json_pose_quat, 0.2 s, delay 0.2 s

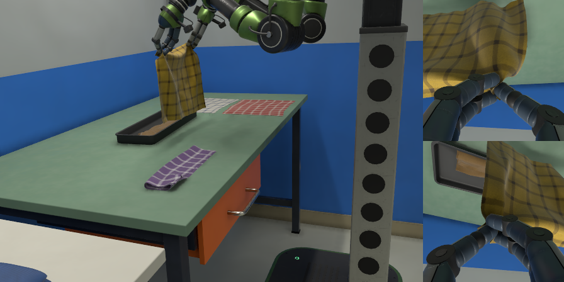R 551 -115 1122, 46 20 -86, -46 88 -4, 0, tips 0 -4 144, 12 0 146, -12 6 147. L 552 114 1120, 47 -20 -86, 32 95 -5, 0, tips 0 10 145, 12 -2 147, -12 -2 146. Base. Camera -120 1336 1204, 37 -88 -28, -93 -37 -5
{"right": {"position": [0.551, -0.115, 1.122], "rotation": [0.257, -0.236, 0.936, 0.044], "gripper": 0.000, "thumb": [0.000, -0.004, 0.144], "index": [0.012, 0.000, 0.146], "middle": [-0.012, 0.006, 0.147]}, "left": {"position": [0.552, 0.114, 1.120], "rotation": [0.255, 0.149, 0.953, -0.065], "gripper": 0.000, "thumb": [0.000, 0.010, 0.145], "index": [0.012, -0.002, 0.147], "middle": [-0.012, -0.002, 0.146]}, "base": [0.000, 0.000, 0.000]}

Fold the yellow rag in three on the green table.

{"right": {"position": [0.553, -0.114, 1.122], "rotation": [0.256, -0.236, 0.936, 0.043], "thumb": [0.000, 0.009, 0.137], "index": [0.012, -0.010, 0.140], "middle": [-0.012, -0.007, 0.141]}, "left": {"position": [0.553, 0.115, 1.119], "rotation": [0.255, 0.148, 0.953, -0.065], "thumb": [0.000, -0.005, 0.138], "index": [0.012, 0.011, 0.141], "middle": [-0.012, 0.007, 0.142]}}
